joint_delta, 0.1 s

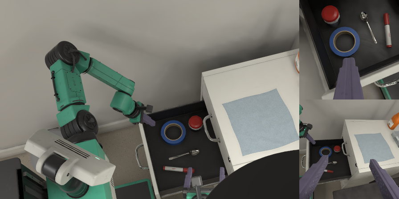R joints 71 52 -38 110 -77 79 -22, 410 -34 1049, 29 71 -64, 95 -27 13, 80. L joints 34 103 -84 120 -123 16 21, 296 318 634, 42 -13 -90, -30 -95 -1, 0. Torso joints 621. Camera 293 -303 2185, 1 43 -90, 97 -22 -9

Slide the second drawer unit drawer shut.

R501499499499499501500500 L426573459528524356384501
